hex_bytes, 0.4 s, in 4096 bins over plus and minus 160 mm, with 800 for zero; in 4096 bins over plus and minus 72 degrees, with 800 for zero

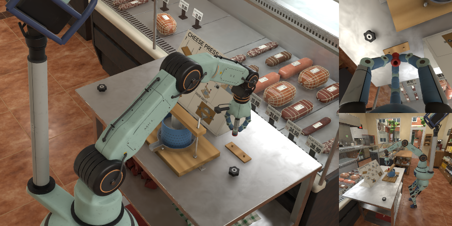R 312 1247 1384, 0 100 0, 23 0 97, 16, tips 0 -16 146, 15 9 146, -13 7 146. Base. Camera 1388, 3 65 76, 100 -4 0

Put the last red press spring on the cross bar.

A436C24408148047D0FD9800800800800800800800800800800800800
